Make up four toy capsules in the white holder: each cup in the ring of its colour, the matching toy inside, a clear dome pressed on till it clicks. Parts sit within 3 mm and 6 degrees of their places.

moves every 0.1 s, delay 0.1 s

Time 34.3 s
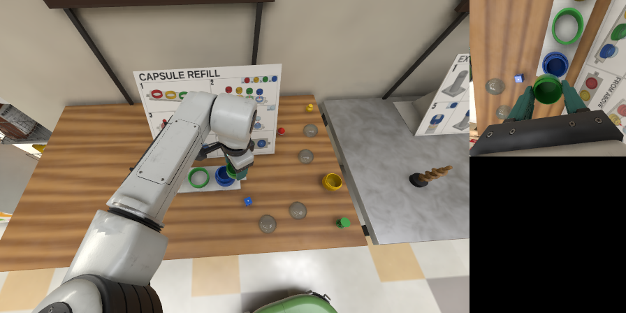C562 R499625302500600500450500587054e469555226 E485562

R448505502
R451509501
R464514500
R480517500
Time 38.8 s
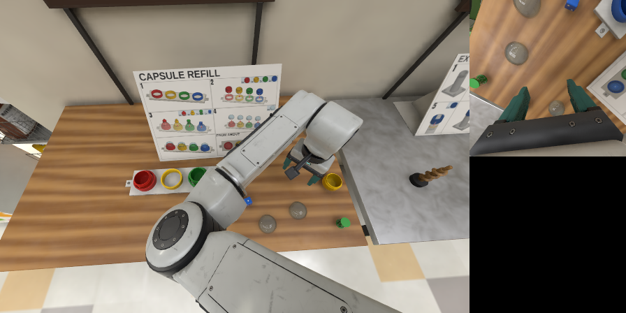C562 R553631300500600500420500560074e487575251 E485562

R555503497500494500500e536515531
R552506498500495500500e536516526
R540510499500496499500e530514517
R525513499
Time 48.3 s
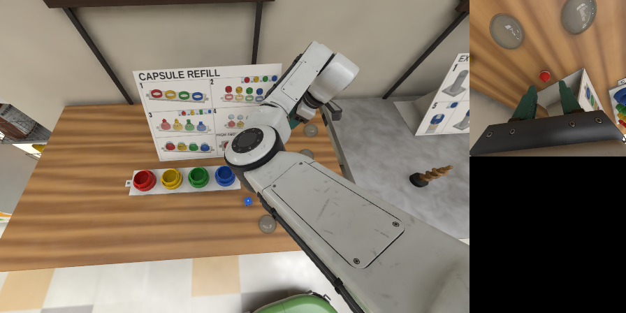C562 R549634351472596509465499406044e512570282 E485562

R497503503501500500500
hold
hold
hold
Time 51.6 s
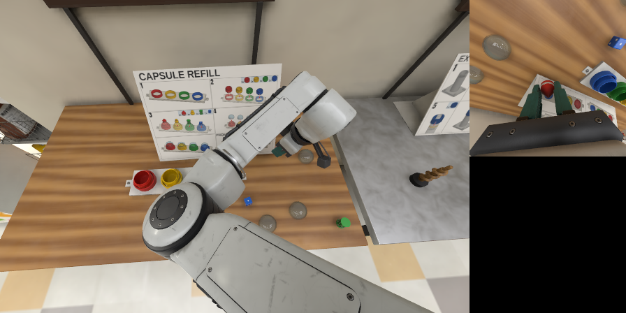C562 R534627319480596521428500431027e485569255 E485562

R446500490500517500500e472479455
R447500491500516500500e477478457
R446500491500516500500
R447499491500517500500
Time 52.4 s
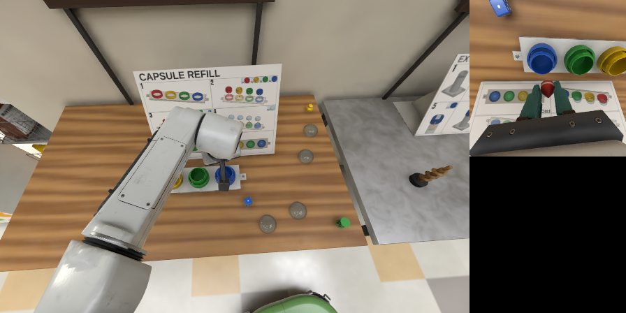C562 R488628311493596528403500475027e467553219 E485562

R447500490500516500500
R447499491501515500500
R447499491501515501500
R447500490500514501500
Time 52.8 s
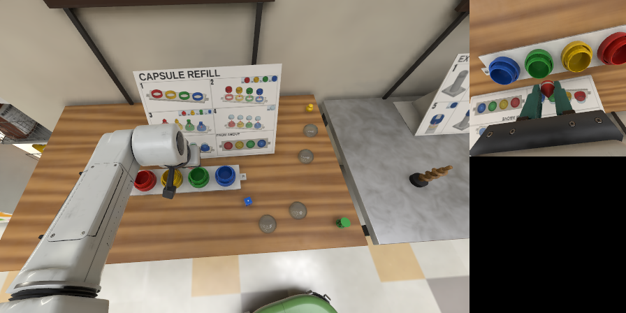C562 R464628307500596530400501498027e466549211 E485562

R447500491500513501500e500501502
R447501491500513500500
R447503491500511501500
R451506491500509501500
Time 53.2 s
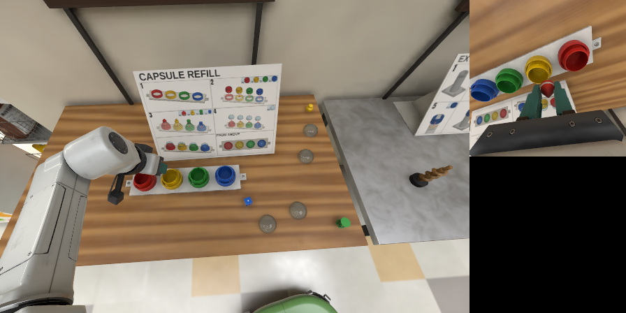C562 R441628303506596529401501517027e466550211 E485562

R462509493500507501500
R476511496500505501500
R489508499
R497503500
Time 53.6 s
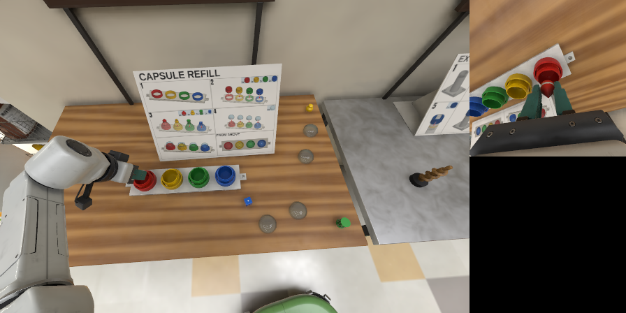C562 R427632301508596528403500526027e468554218 E485562

hold
hold
R501506500
R500512500500501500500
R500512500
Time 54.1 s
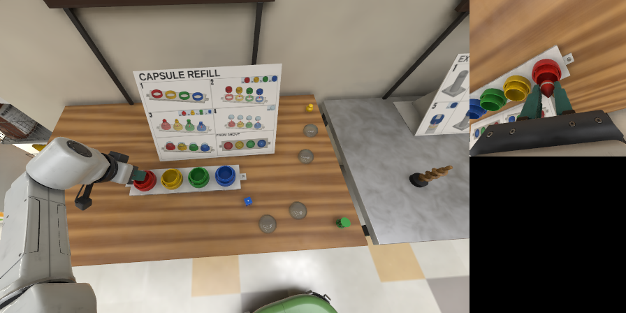C562 R426633301507596528403500526027e468555219 E485562

R500508500500500500517
R500504500
R500502500
hold
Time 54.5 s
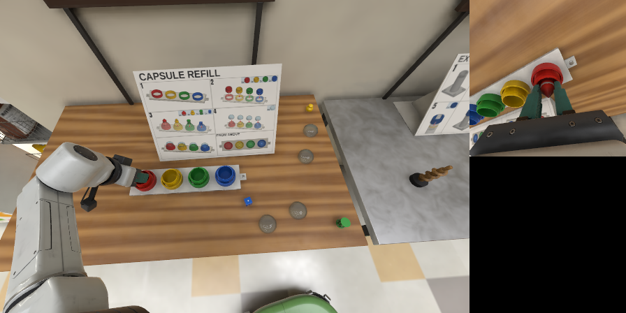C562 R426637301508596528404500527031e469558221 E485562

hold
hold
hold
hold
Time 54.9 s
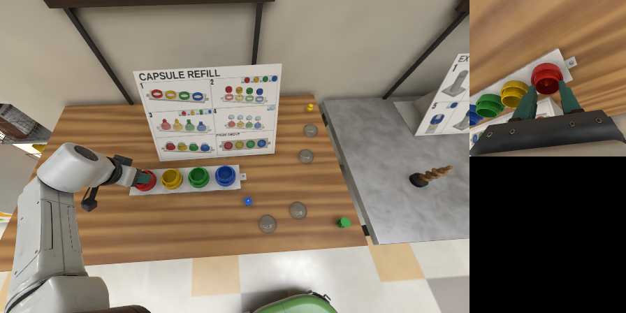C562 R426637301508596528404500527044e469558221 E485562

R500499498500500500460
R500499497500500500460e498496498
R500500498500500500460
hold
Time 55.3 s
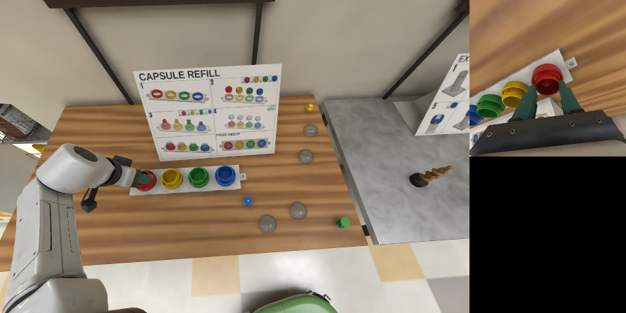C562 R426637300508596528404500527044e469557220 E485562

R501500500499500500465
hold
R500499500498500500500
R500500500497500501500
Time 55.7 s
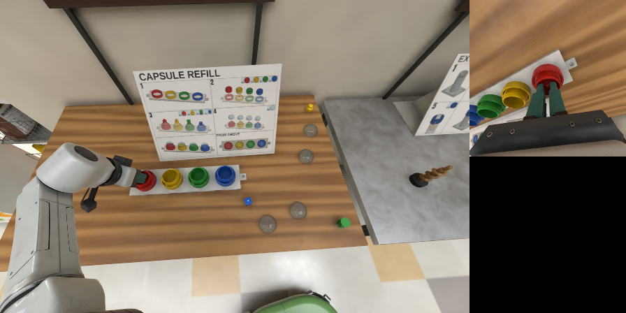C562 R426637300508596528404500527008e469556220 E485562

R500500500496500501500
R501500500495500501500
R500502500494500502500
R500504500494500502500
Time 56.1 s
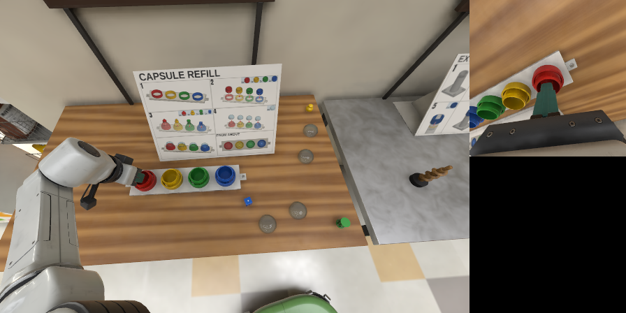C562 R426638300507597522404500527000e468555223 E485562

R500504500494500502500
R500503500494500502500
R500503501494500501500
R500502502494500501500
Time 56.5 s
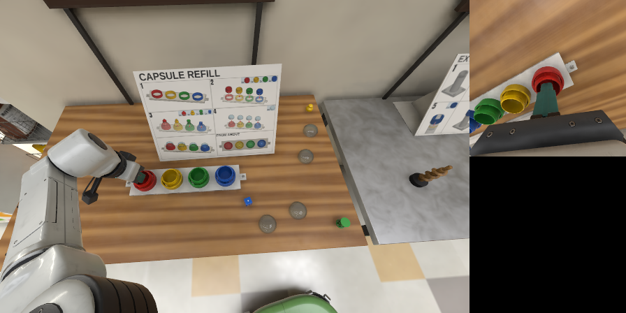C562 R426639300503599513404500527000e468553228 E485562

R500502503494500502500
R500502503495500502500
R501502502496500501500
R501501500496500501500
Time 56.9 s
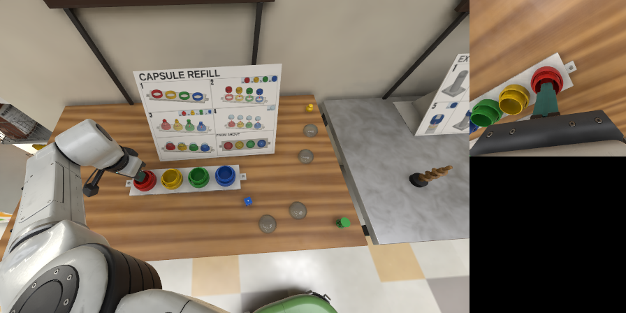C562 R426639301501600505404500526000e469552234 E485562

R501498500497500501500
R501495500498500500540
R500494499499500500540
R500496498500500500540
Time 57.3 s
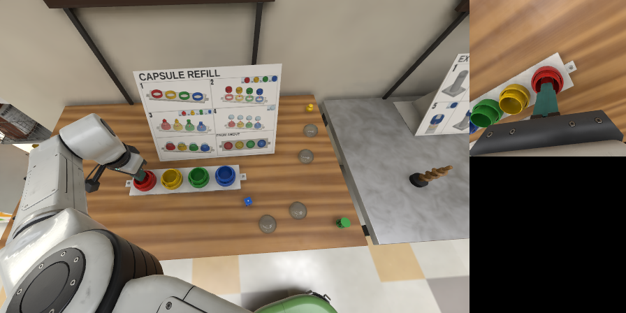C562 R426638301500600500404500526000e469551237 E485562

R500499498500500500540
R500499499500500500540
R500500500500500500537
R500500500
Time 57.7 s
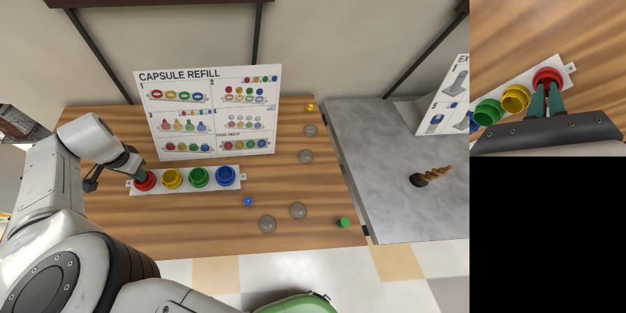C562 R426637301500600500404500526016e469550236 E485562

hold
hold
hold
hold
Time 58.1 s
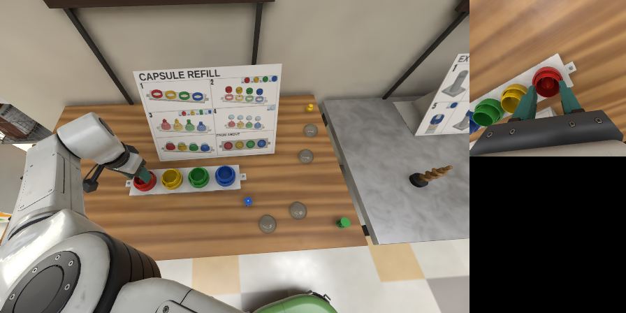C562 R426637301500600500404500526044e469550236 E485562

R507491498
R517483496
R532483493500499500500e490482472
R545489490500499500500
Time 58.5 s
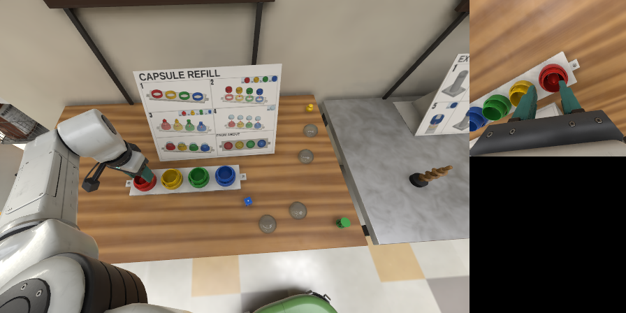C562 R431633300500600500403500526044e467548232 E485562

R552494488500498500500
R554497488500498499500
R554499489500498499500e498495481
R554500488500497499500e499496485
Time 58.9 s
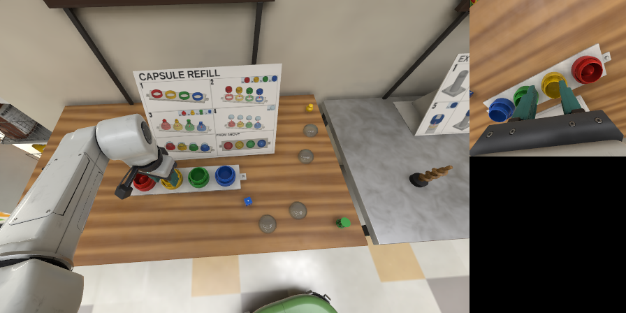C562 R453630295500600500403500524044e464543219 E485562

R554500488500497499500e499496489
R555500489500497499500
R554500488499497500500
R554500488499497500500
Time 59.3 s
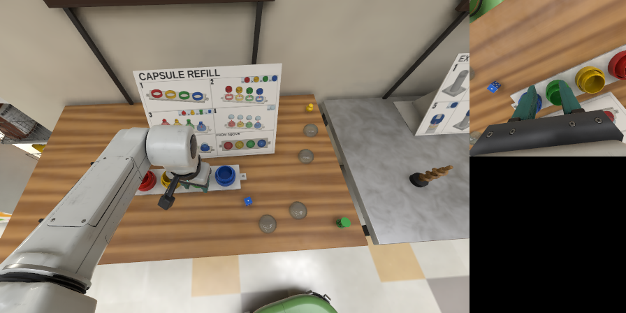C562 R477630290500600501402500519044e464541214 E485562

R554500489500497499500
R554500489500497499500e501505506
R553500488500497500500e501505510
R553500488499497500500
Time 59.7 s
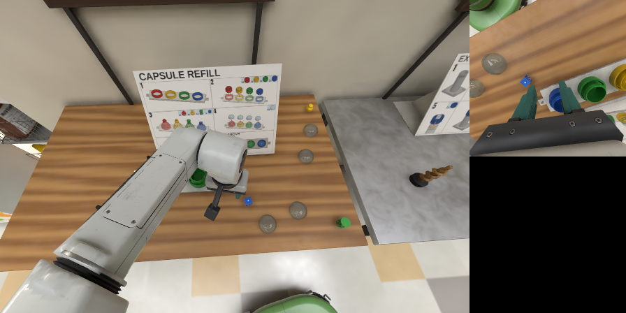C562 R500631284500600501401500515044e464543215 E485562

R554499489499497499500
R554499489500497499500
R553500488500497500500
R554500488500497500500
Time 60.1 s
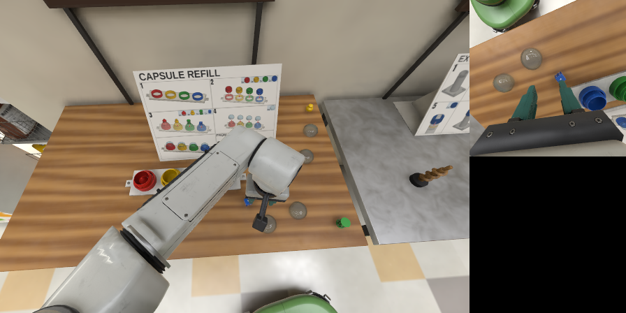C562 R523630279500600500400500510044e466549221 E485562

R554500489500497500500e513524532
R553499489
R553500488500498500500
R554500488500497500500
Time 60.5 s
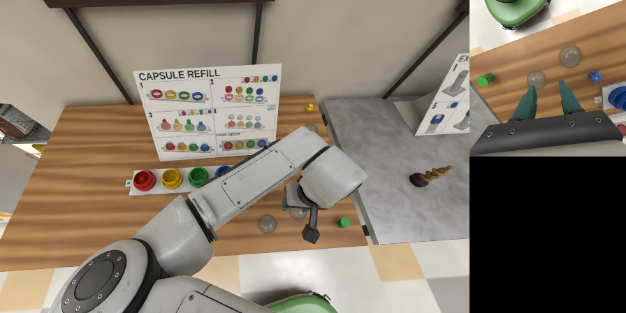C562 R546630274500600501400500506044e472559235 E485562

R554500489
R553500489500498499500
R553503488500498499500
R550506489500498500500e543525535
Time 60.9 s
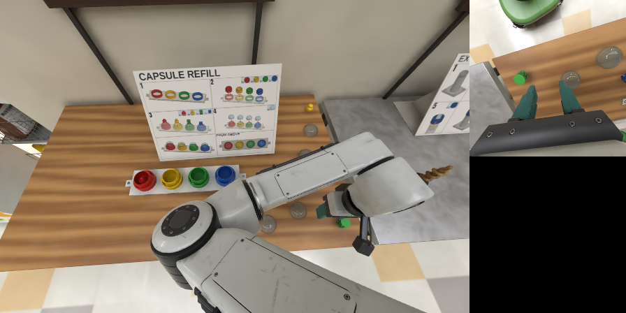C562 R569631269500600501400500502044e486574250 E485562

R538510492e533510533
R524512495500499500500e521505520
R511509497
R504503499
